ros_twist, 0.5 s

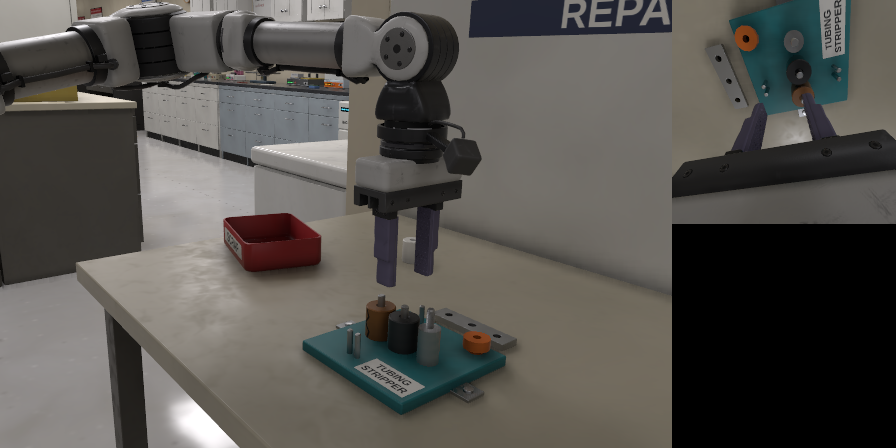R 628 -368 86, 1 -1 -100, -97 26 -1, 45. Camera 112 -655 292, 78 57 -26, 60 -80 2

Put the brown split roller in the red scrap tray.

twist: {linear: {x: -0.036, y: 0.022, z: -0.085}, angular: {x: 0.00, y: 0.00, z: 0.00}}
gripper: {position: 0.045}
